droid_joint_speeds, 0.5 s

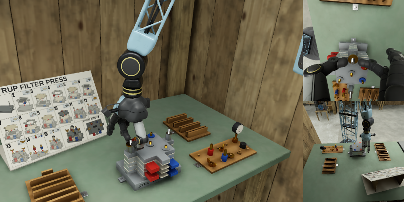R joints -35 68 14 94 -37 21 51, 530 468 995, 0 0 -100, 91 40 0, 26, tips 0 -27 158, 30 101 173, 0 22 160, -30 102 173. Torso joints 904. Base. Camera -208 553 1481, 90 -18 -40, -17 -98 6

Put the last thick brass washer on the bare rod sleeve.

[0.12, -0.22, 0.08, 0.19, -0.05, 0.06, -0.23, 0.83, 0.000, 0.004, 0.000, 0.000, 0.040, -0.028, 0.000, 0.002, 0.000, 0.000, 0.036, -0.027, 0.000, 0.000, 0.000, 0.000]
